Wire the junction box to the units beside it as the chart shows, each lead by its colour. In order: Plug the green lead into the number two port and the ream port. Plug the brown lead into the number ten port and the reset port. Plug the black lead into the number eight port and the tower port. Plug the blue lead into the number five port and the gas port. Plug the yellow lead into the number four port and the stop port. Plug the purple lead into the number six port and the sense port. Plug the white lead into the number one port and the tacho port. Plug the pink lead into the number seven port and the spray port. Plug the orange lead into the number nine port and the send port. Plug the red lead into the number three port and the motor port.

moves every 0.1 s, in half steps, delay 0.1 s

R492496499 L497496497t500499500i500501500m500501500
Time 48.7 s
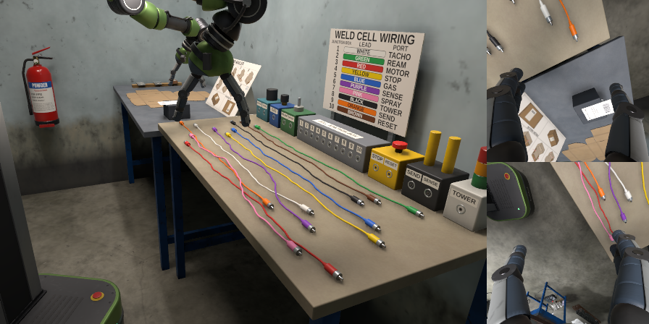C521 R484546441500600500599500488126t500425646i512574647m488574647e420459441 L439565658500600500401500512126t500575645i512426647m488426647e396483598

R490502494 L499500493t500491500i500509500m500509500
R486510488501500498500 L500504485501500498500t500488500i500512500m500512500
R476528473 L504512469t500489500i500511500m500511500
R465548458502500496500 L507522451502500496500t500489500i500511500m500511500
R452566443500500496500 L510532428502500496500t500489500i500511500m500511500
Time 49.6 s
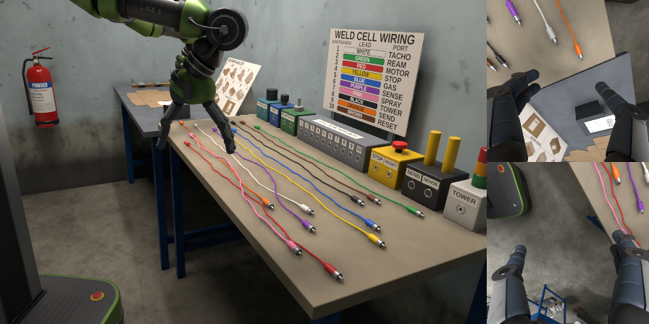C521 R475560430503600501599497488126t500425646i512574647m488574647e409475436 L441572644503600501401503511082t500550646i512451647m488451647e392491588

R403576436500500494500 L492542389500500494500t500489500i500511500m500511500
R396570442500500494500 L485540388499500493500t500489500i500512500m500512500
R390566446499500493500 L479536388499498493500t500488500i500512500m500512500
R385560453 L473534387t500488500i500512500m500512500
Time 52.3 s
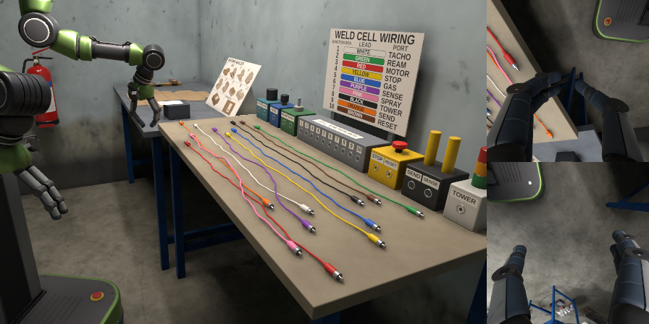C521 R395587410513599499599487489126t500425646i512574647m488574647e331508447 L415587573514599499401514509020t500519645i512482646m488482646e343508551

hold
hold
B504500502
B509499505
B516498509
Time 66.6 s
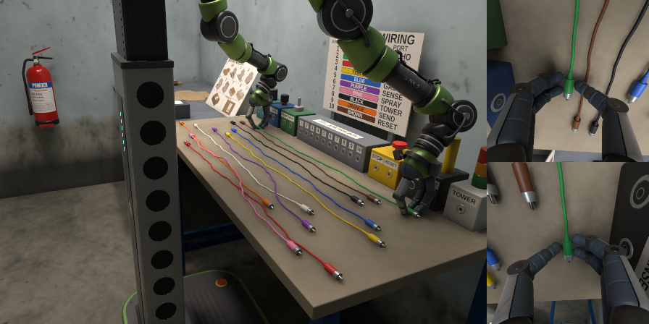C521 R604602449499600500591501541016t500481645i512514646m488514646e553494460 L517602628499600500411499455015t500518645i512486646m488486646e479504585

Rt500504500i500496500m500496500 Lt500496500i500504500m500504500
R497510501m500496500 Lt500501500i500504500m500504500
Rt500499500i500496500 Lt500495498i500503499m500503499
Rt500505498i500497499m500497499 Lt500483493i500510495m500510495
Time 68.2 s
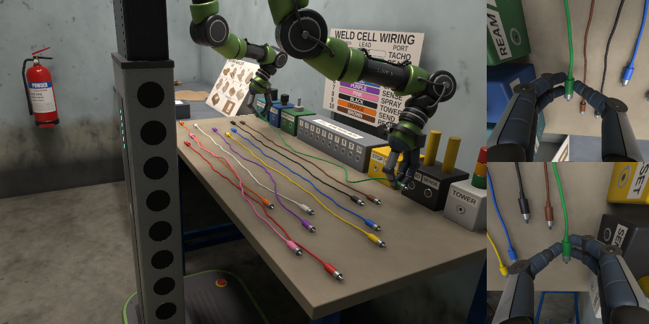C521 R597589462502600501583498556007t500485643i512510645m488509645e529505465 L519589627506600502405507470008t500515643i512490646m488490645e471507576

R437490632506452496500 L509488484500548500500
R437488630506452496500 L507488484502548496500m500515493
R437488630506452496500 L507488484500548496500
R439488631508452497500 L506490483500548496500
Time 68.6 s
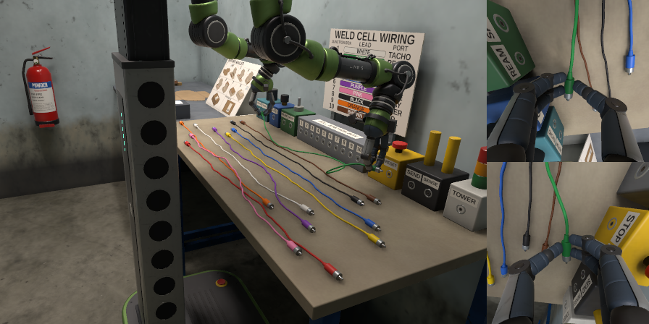C521 R587587484504600504565495576007t500485643i512510645m488509645e517507468 L522587624506600500400506497008t500515644i512490646m488490646e470507574

R441490631508452497500 L509490484500548496500
R443490632507452499500 L509490484500550496500
R443490632507450499500 L509490484499548493500
R441488631507450499500 L508490486499548493500
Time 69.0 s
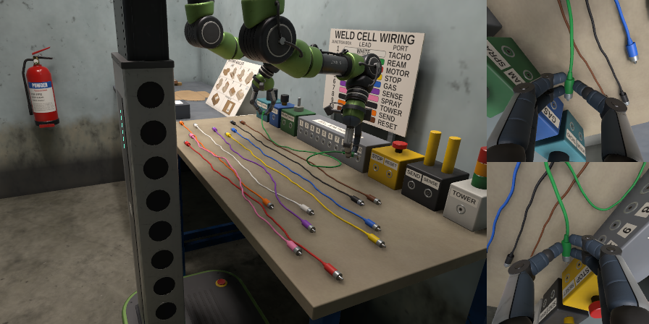C521 R578585505504600508542491590007t500485643i512510645m488509645e513508471 L523585622508600497403509524008t500515644i512490646m488490646e467508571

R439488631509452500500 L507490485499548493500
R437488630509452500500 L507490485498548495500
R437490630509452500500 L507488484498548495500
R437490630509452500500 L507490484496548494500
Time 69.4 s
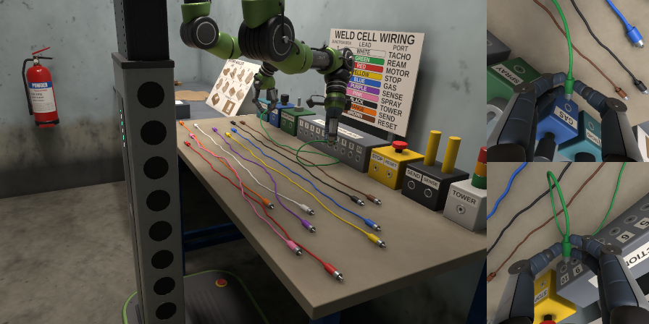C521 R568583527502599512516488598007t500485643i512510645m488509645e513507475 L525584620511599494414512549008t500515644i512490646m488490646e463508568

R439488631508452501500 L509488484496548494500
R437488630508452501500 L509488484495548496500
R438488628508452501500 L509488484495548496500
R439488626508452501500 L509490484495548496500
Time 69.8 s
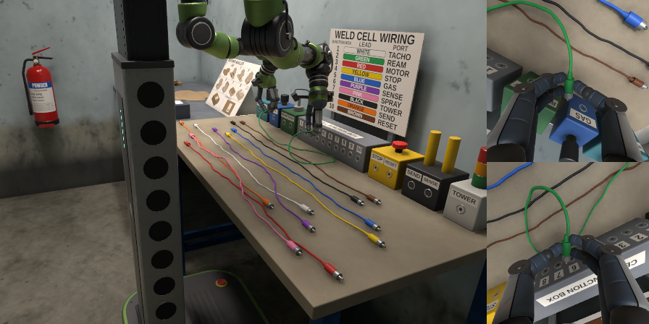C521 R558582548498599516489484598007t500485643i512510645m488509645e514505484 L526582617511599488430516570008t500515644i512490646m488490646e460508566

R443488617505456502500 L508490486495548496500
R450490602505460502500 L507490485495544496500
R460492580505470502500 L506490487497538497500
R470494557504478502500 L505492489497528497500
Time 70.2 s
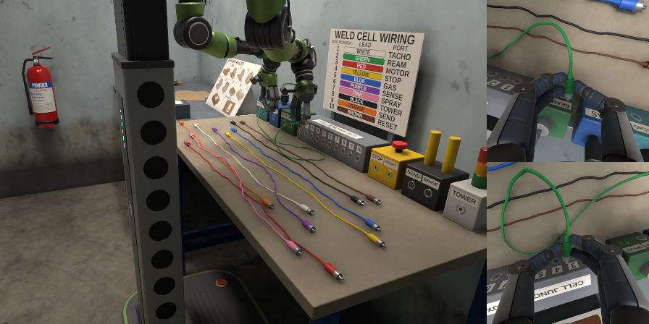C521 R549580568493598518465481592007t500485643i512510645m488509645e515501497 L528580615509598483452519585008t500515644i512490646m488490646e458509565

R481496533t500523489i500479489m500480490 L504496491498518499500
R491496516502492501500t500517493i500484492m500485493
hold
Rt500517493 L499498497
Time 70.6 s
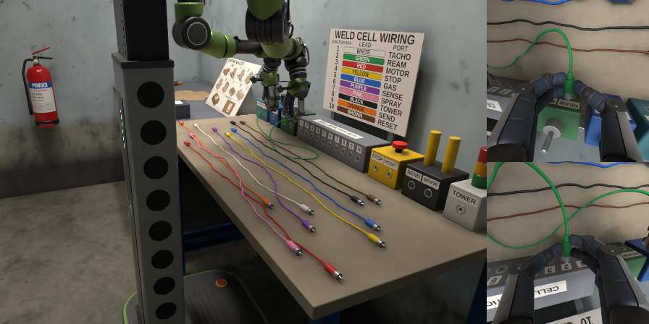C521 R545580576491598518456480588008t500485644i512510645m488509645e515499502 L529580614508598480463521591008t500515644i512490646m488490646e458509564

hold
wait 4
R500498496 Lt500483492i500516492
hold
hold
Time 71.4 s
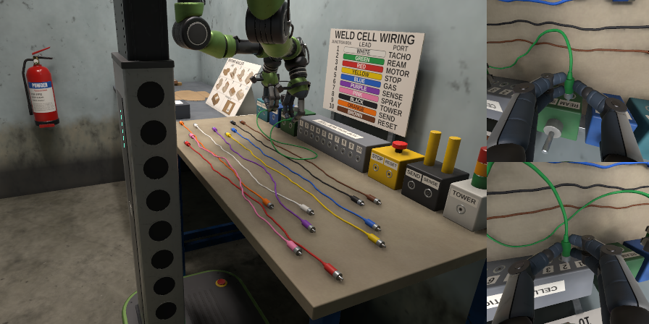C521 R545580576490598518455479587008t500484644i512510645m488509645e515499502 L529580614508598480463521591008t500515644i512490646m488490646e458509564

hold
R499500497
R499510497e502510501 L499508497e502510501
R499524497e501526503 L499524497e502526501
R499538497e500540500 L499538497e502542501
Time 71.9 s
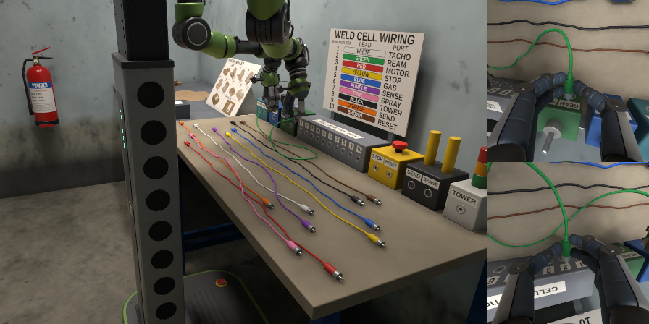C521 R545580576490598518455479587008t500484644i512510645m488509645e515499502 L529581614508598480463521591008t500515644i512490646m488490646e458509564

R499542497e500546500 L499544497e502546501
R498536499e500538500 L499534497e500538500
L499520497
hold
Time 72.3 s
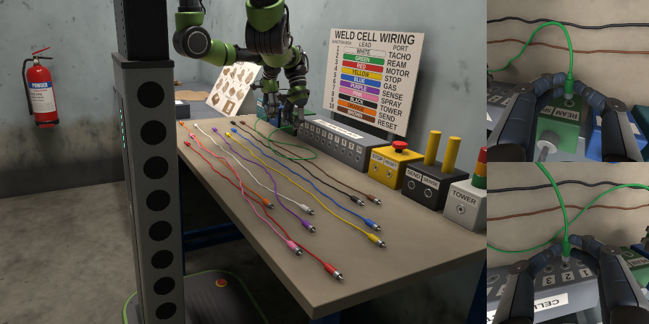C521 R545587576490598518455479587008t500484644i512510645m488509645e515506502 L529587614508598480463521591008t500515644i512490646m488490646e458515564

R499500497
hold
hold
R504504500 L504504500
R510510502 L510508502
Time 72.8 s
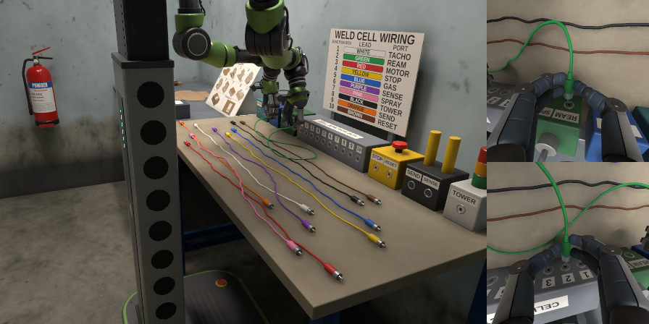C521 R545587576490598518455479587008t500484644i512510645m488509645e515507502 L529588614508598480463521591008t500515644i512490646m488490646e458516564

R519520506 L517518506
R525528507 L523526508t500483493i500517492m500516492
R525528507 L523526508
R520520505 L519520506
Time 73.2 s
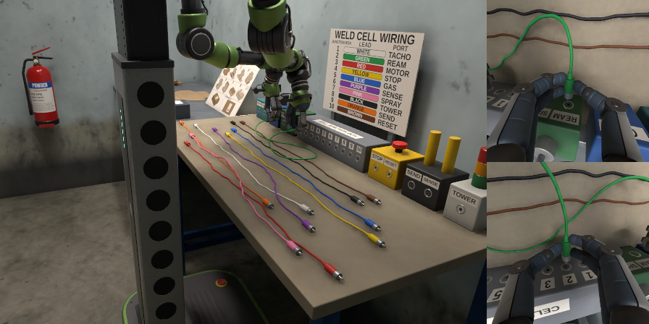C521 R548591577490598518455479587008t500484644i512510645m488509645e517505505 L531591615507598480464521591008t500515644i512490646m488490646e460516566

R512512503 L512512503
hold
hold
hold
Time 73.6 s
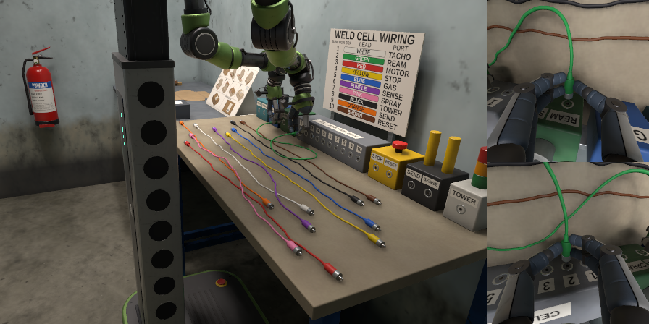C521 R551593578490598518455479587008t500484644i512510645m488509645e519503508 L534593616508598480463521591008t500515644i512490646m488490646e463516568

hold
R504502500501498498500 L504502500
R508504501501496498500 L510504502
R509504504 L512504503
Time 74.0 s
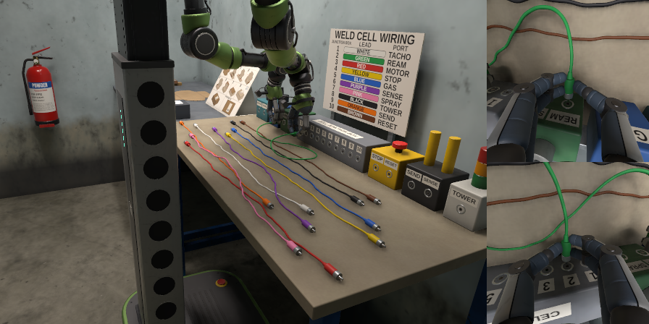C521 R551594578490598518455479587008t500484644i512510645m488509645e519503508 L534593616508598480463521591008t500515644i512490646m488490646e463516568

R509502504500496500500 L512502503
R507500503 L508500501
R508498501 L506500501
R506498501 L506498501
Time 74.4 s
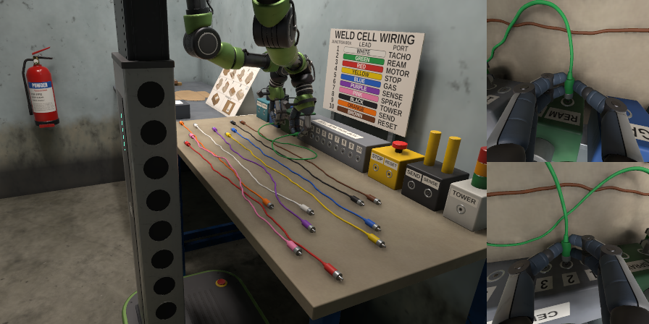C521 R553594579490598518453479586008t500484644i512510645m488509645e520502510 L536594617508598480463521591008t500515644i512490646m488490646e465516569

R506498501 L506498501
R506498501 L508498501t500482493i500518491m500517492
R508498501t500520491i500481490m500483491 L508498501
R510498502t500522490i500479489m500481490 L510498502t500479490i500520489m500519490
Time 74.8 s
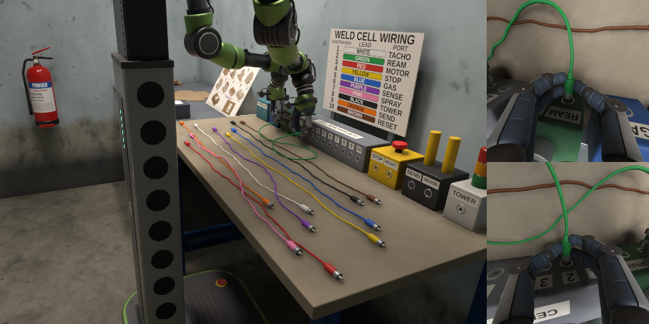C521 R553594580490598518453479586008t500484644i512510645m488509645e521501511 L537594617507598480464521591008t500515644i512490646m488490646e466516569

R510498502t500525487i500477487m500479488 L510498502t500476488i500522488m500521489
R512498503t500525488 L512498503t500475487i500523487m500522488
R514498504m500479489 L514496504
R515496505 L517496506
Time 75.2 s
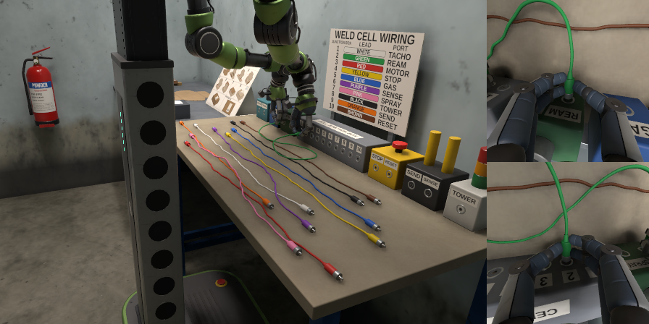C521 R554594580490598518453480586007t500485644i512509645m488509645e522500512 L537594617507598480463521591008t500515644i512490645m488490645e467516570

R517496506 L518496508
R519496506 L520496509
R523496508 L523496508
R525496509 L525496509
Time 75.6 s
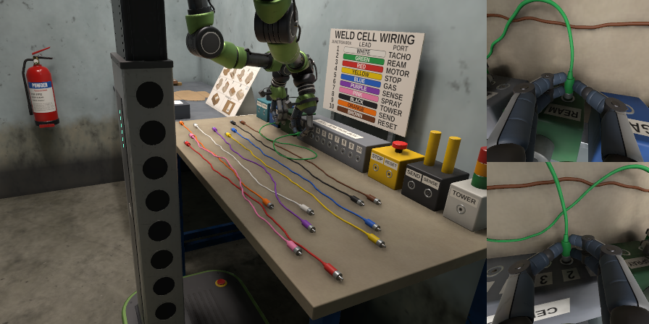C521 R554594580489598517453480586007t500485644i512509645m488509645e523499513 L538594618507598480463521591008t500515644i512490645m488490645e469516571

R523498508 L523498508
R514498504 L515496505
R505498502t500527486i500479490m500480490 L508498501t500473485i500521490m500521490
R500498500 L501498498
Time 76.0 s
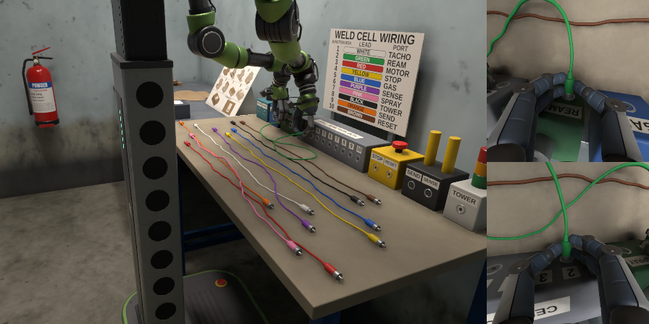C521 R555594580489598518453480586007t500485644i512509645m488509645e523498514 L539594618507598480463521591008t500515644i512490645m488490645e470515571

R496500498 L497500497
R498498499 L499500497
R502498501 L503500499
L504498500
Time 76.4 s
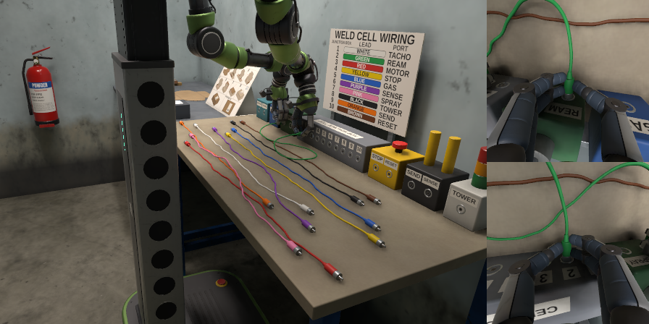C521 R555594580490598518453479586007t500485644i512510645m488509645e522500513 L538594618507598480463521591007t500514644i512490646m488490646e468516571

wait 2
Rt500520490i500484492m500484492 Lt500480490i500517492m500517492
Rt500507497i500494498m500494498 Lt500493497i500506498m500506498
Rt500499500i500501500m500501500 Lt500501500i500499500m500499500
Rt500498500i500502500m500502500 Lt500502500i500498500m500498500
R503500499t500498500i500503500m500503500 Lt500503500i500497500m500497500
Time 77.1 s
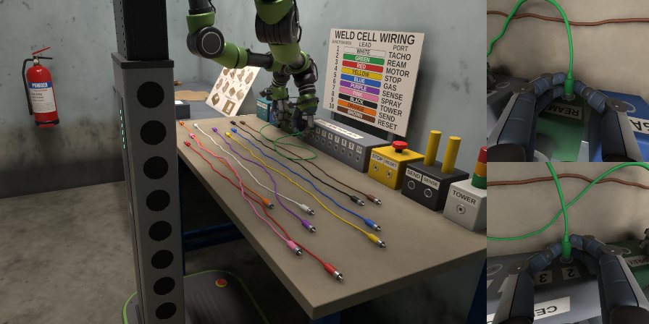C521 R555594580490598518453479586010t500484644i512511646m488510646e522500513 L538594618507598480463521591010t500516644i512488646m488489646e468516571

R503500499 L501500498
Lt500501500
Li500497500m500496500
R497496497 L497496497t500500501i500496500m500496500
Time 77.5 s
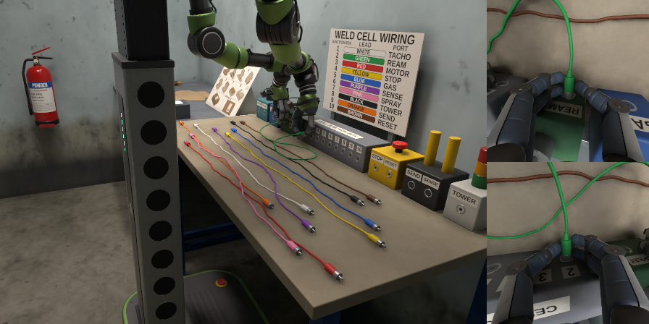C521 R556594581490598518453479586015t500481644i512514646m488513646e523499513 L539594618508598480463521591015t500519644i512486646m488486646e468516571

R494486495 L494486495m500496500
R491472491 L490474493t500501501
R489454480500506500500 L483454494502494501500
R493442462500512500500i500503500m500504500 L477442498502486501500
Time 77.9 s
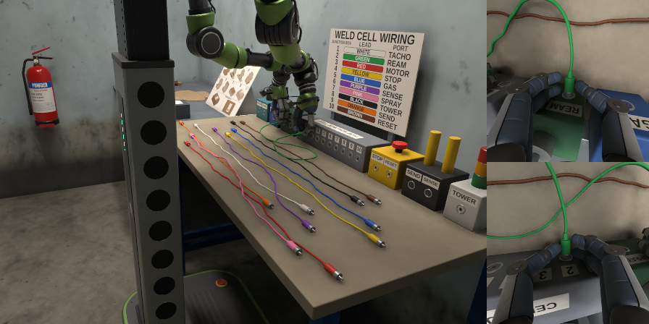C521 R555593580490598518453479586015t500481644i512514646m488513646e522501512 L538593618508598480463521591019t500519645i512482646m488482646e467516570

R503452434500524500500t500500501i500504501m500505501 L471450507504474502500
R518472407498536499500i500504501 L470472513505464502500
R528490390498544499500t500499501 L469488519505456504500
R533498383496548498500i500502500m500502500 L471498520505452504500
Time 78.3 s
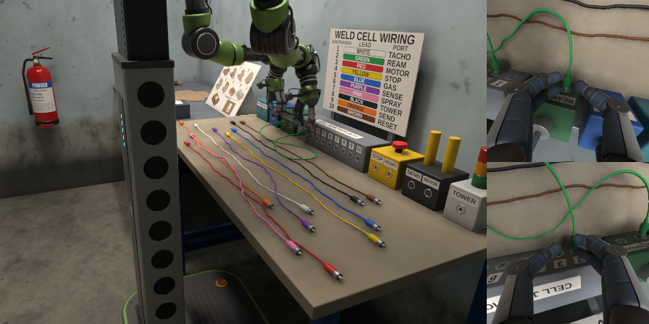C521 R555585572493598519463480590019t500481645i512517647m488517646e518507500 L534585619509598483453519586020t500519645i512482646m488482646e464516568

R532502381497548501500 L470500522505452504500
R533502379497548501500 L468502523506452505500
R531502378497550501500 L468500523506452507500
R531502378498550499500 L467500520504452506500
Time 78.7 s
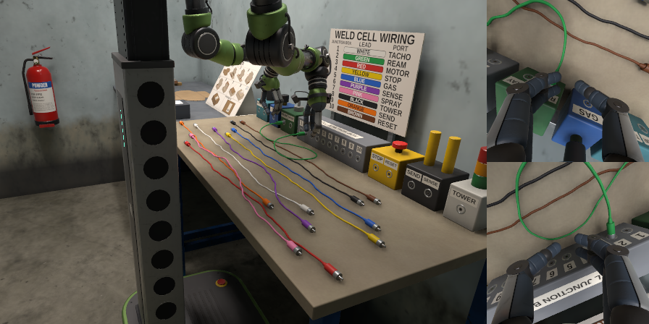C521 R561585553498598519488481597021t500481645i512518647m488519646e516512487 L530585623511599489431516571020t500519645i512482646m488482646e464516569

R530502380500550500500 L469500521504452506500
R530502380503548499500 L469502521504452506500
R532502381505548498500 L468502523504452506500
R530504380505548498500 L468502523504452506500
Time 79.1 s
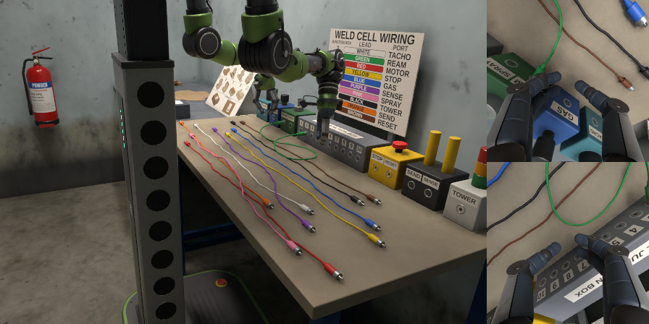C521 R567586534503598519515480597021t500481645i512519647m488519646e512515475 L525586626510599494414512550020t500519645i512482646m488482646e465516570

R530502380503548497500 L468502523502452505500
R529502382503548499500 L468500523502452505500
R531502382501550498500 L468500523500452504500
R531502382501550498500 L468500523501452503500
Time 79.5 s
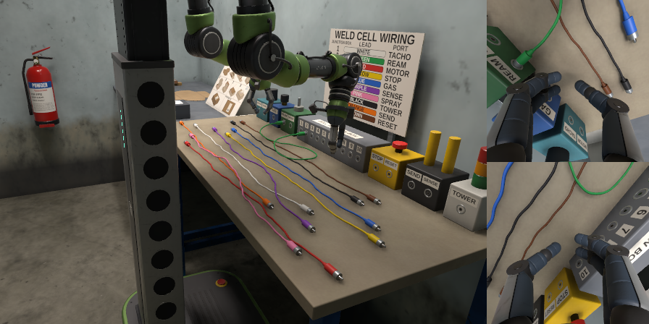C521 R572586515509597521541477589021t500481645i512519647m488519646e506516467 L520586630509600498404509525020t500519645i512482646m488482646e467516572

R531502382501550498500 L468502523500452500500
R529502382500548500500 L468502523500452496500
R530502380498548499500 L466502522501452492500
R529504382497548501500 L465504524501452492500
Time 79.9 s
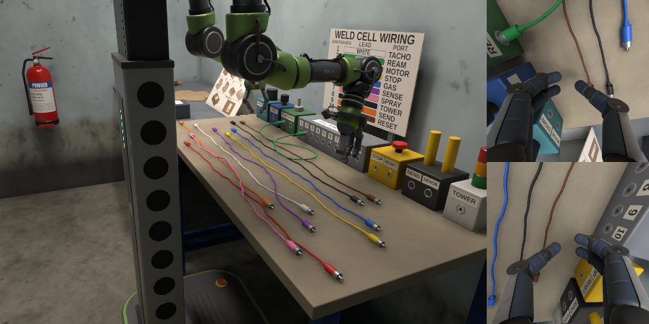C521 R577586496515597519563476574021t500481645i512519647m488519646e502516463 L515587634509600500400509499020t500519645i512482646m488482646e467515574

R530516384494548504500 L459516528502454496500
R529528390492546507500 L452528533498456504500
R527538407491538511500 L451540537497462512500
R522542427489530515500 L455542537494470517500
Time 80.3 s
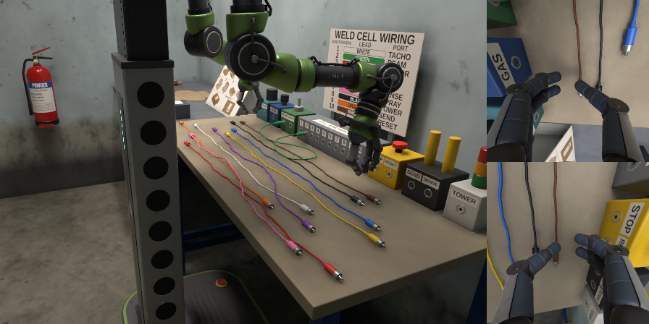C521 R582589477517598513581479555021t500481645i512519647m488519646e504516464 L508589639511599503404511473020t500519645i512482646m488482646e467515576

R515536447492520514500 L466536526494480517500
R508526467492514512500 L477524518494488513500
R505514480 L485512509496494509500
hold
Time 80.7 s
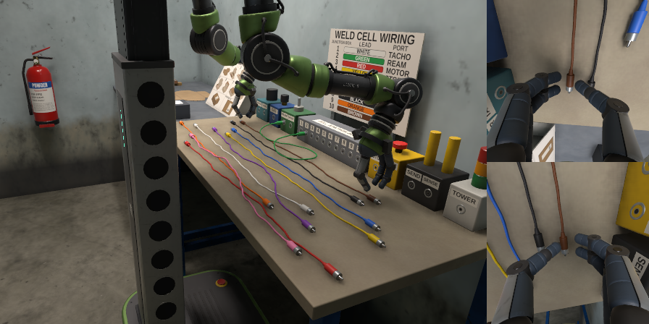C521 R586595467511599506589488544021t500481645i512519647m488519646e512516464 L503595644502600501409502459020t500519645i512482646m488482646e470514583

R500502496
hold
hold
L500500500
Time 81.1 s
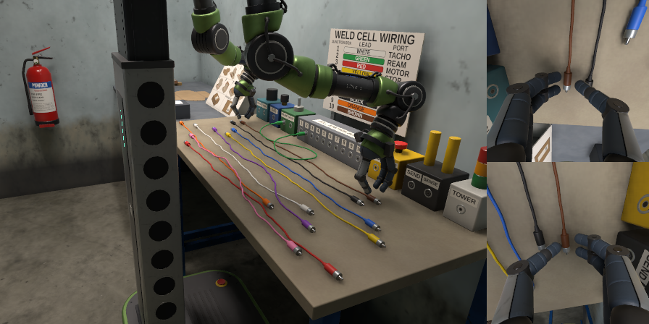C521 R586596466509599505590490542021t500481645i512519647m488519646e514516464 L501596644500600500409500458020t500519645i512482646m488482646e471513584

hold
hold
hold
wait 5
R496506498498500504500 L496506498500498500500
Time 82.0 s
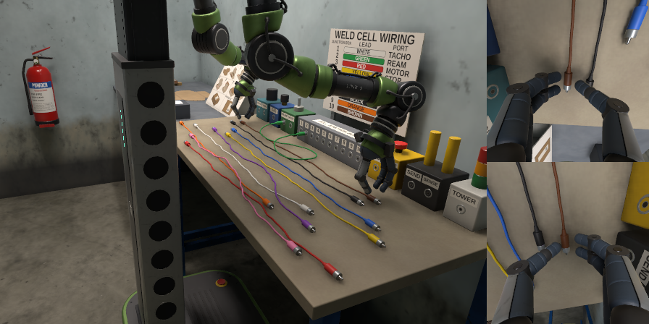C521 R586596466509599505590490542021t500481645i512519647m488519646e514516464 L502596645500600500409500458020t500519645i512482646m488482646e471513584

R495512498498498505500 L496516498
R495524498495498511500 L496528498
R495534496494498513500 L496534498500498500500
R499536497492498512500 L498534499
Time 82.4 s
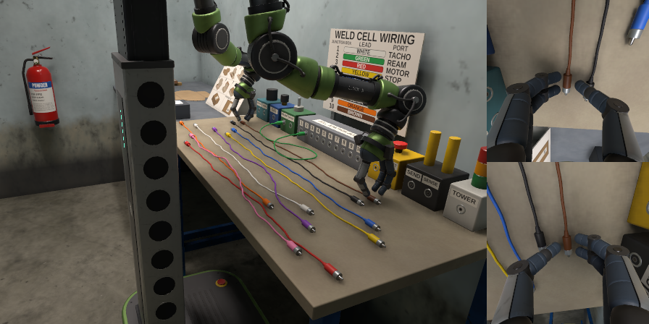C521 R585599466505600503590494543021t500481645i512519647m488519646e515515464 L501599644500600500409499458020t500519645i512482646m488482646e472513585

R499530497493498510500 L498528499
R498520499 L498518499
R498510499499500502500
Rt500504500i500496500m500496500 Lt500496501i500504501m500503501
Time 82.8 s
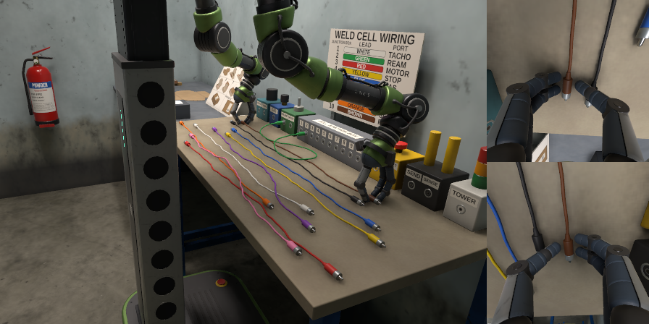C521 R585602465500600500590500544021t500481645i512519646m488519646e521514465 L501602645500600499410499457020t500519645i512482646m488482646e473512587

Li500504501
hold
Rt500504500i500496500m500496500 Lt500495500i500505500m500505500
Ri500496500m500496500 Lt500494500i500506500m500506500
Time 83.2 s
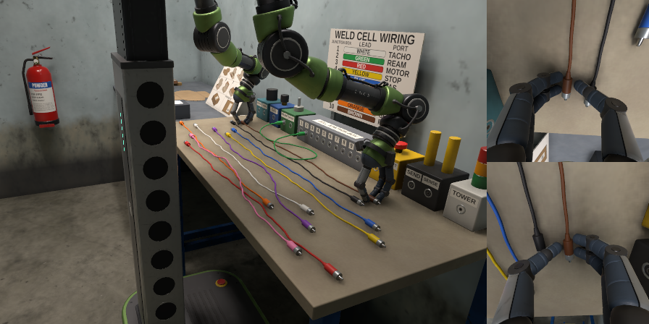C521 R585602465500600500590500544016t500483645i512516646m488516646e522514465 L501602644499600499410499457017t500518646i512484647m488484647e473512587

Ri500496500m500496500 Li500506500
Rt500504500i500496500m500496500 L503512499501500498500t500494500i500506500m500505500
Rt500499500i500496500m500496500 Lt500493497i500505498m500505498
Rt500504499i500497499m500497499 Lt500481491i500513494m500513494
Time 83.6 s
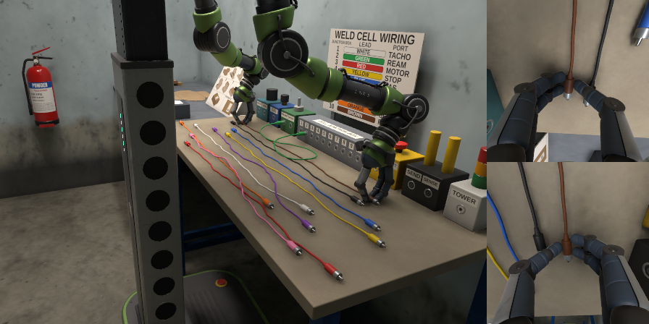C521 R585602465500600500590500544012t500483645i512513646m488513646e522514465 L501602644499600499410499457011t500517647i512489647m488488647e473512587

Rt500516493i500489495m500489495 Lt500471484i500521489m500521489
Rt500527486i500482491m500482491 Lt500469482i500523488m500522488
Rt500529484i500480490m500480490 Lt500470483
R499504502501500498500 L501504498t500471484
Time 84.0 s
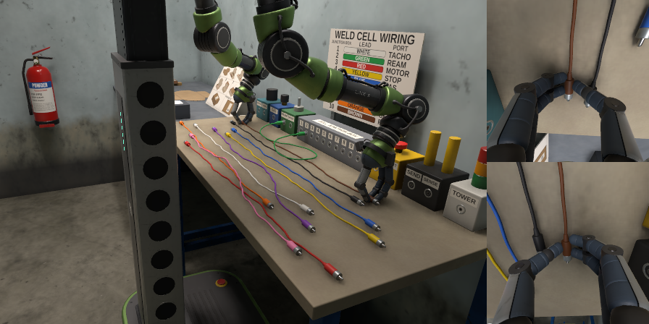C521 R585602465500600500590500544008t500485644i512511645m488510645e522514465 L501602644499600500410499457007t500514644i512490646m488490646e473512587

R499494502502500495500t500527486 L500492500502500496500
R499476502505500489500 L503470499504500491500
R502452501511498481500i500480490 L504438495507502485500
R499434502512492477500t500521490i500483493m500484493 L513424475508510482500t500476488i500519491m500518492
